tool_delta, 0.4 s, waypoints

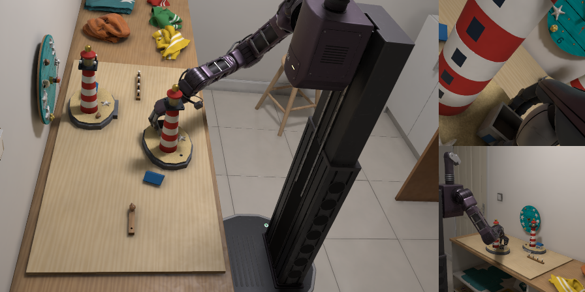R -28 969 1215, 0 100 1, -95 0 -31, 35, tips 12 14 104, 20 62 105, 5 62 105, -9 36 47, -18 35 43. Base. Camera 1032, 11 64 76, 99 -17 0

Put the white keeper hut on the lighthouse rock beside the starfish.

R500500500500500500515t500493500i500508500m500508500r500499503l500499503
